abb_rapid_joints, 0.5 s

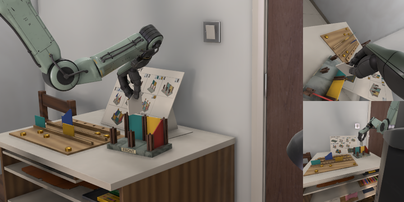R joints -24 22 90 44 -109 -103, 489 334 214, 18 22 -96, -74 67 2, 0, tips 19 47 149, 31 66 150, 8 66 149, -14 52 68. Torso joints 811. Base. Camera 451 -1491 581, 6 98 -21, 100 -6 -4
MoveAbsJ [-24.5,22.1,90.2,43.7,-108.5,-102.6], vmax, fine, tool0;
g_MoveTo 0.0;
Set_thumb [19.5,47.5,148.5];
Set_index [30.6,65.6,150.0];
Set_middle [8.4,65.5,149.5];
Set_ring [-14.2,51.6,67.9];
Set_torso [811.0];
Set_base [0.0,0.0,0.0];

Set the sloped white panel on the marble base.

MoveAbsJ [-23.6,23.7,86.0,43.8,-109.1,-107.1], vmax, fine, tool0;
Set_thumb [21.3,61.7,143.8];
Set_index [29.1,58.0,147.1];
Set_middle [7.7,58.6,145.9];
Set_ring [-14.2,51.7,67.9];
Set_base [-0.2,0.0,0.0];
